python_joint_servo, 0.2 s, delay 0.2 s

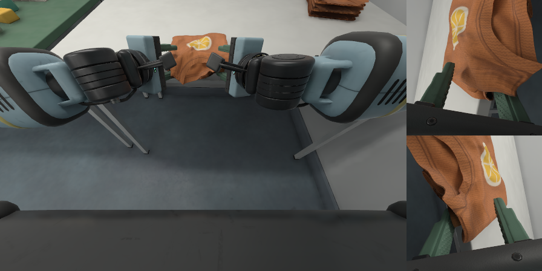R joints 135 37 -96 125 -157 66 5, 614 -52 828, 86 34 -38, 41 -2 91, 50. L joints 120 44 -79 124 -153 60 -14, 624 84 824, 83 -41 -38, -41 2 -91, 50. Torso joints 178. Base. Head 0 60. Camera 253 0 1052, 50 0 -87, 0 -100 0
right.servo_j([2.358, 0.644, -1.674, 2.179, -2.736, 1.153, 0.091])
right.gripper.move(0.050)
left.servo_j([2.091, 0.771, -1.380, 2.170, -2.674, 1.044, -0.240])
left.gripper.move(0.050)
torso.move(0.178)
base.move(0.000, 0.000, 0.000)
head.move(0.000, 1.052)

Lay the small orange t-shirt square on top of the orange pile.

right.servo_j([2.359, 0.658, -1.667, 2.224, -2.735, 1.185, 0.098])
left.servo_j([2.094, 0.763, -1.376, 2.187, -2.673, 1.068, -0.232])
